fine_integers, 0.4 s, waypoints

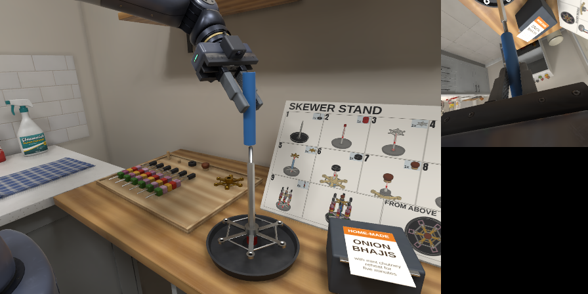R 464 -261 1214, -16 -65 -74, 97 -24 0, 21. Base. Camera 103 -505 1272, 72 63 -30, 64 -76 -5
46381,-26127,121361,20334,15839,-7847,2073,0,0,0

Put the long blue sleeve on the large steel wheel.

46556,-26316,109387,20347,15861,-7864,1086,13,19,3
